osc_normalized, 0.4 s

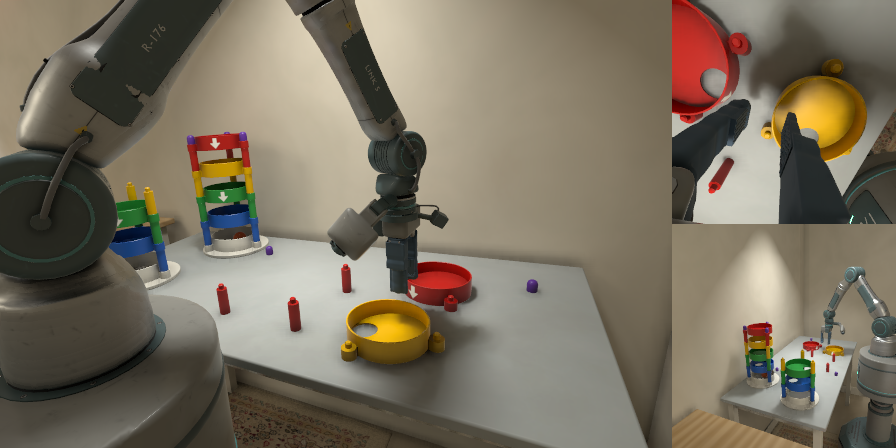R 444 -276 81, 1 0 -100, -100 7 -1, 42. Base. Camera -181 -462 397, 86 43 -28, 43 -90 -6

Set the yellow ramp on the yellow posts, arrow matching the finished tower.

[0.028, 0.031, -0.149, 0.000, 0.000, 0.000, 0.06, 0.000, 0.000, 0.000]
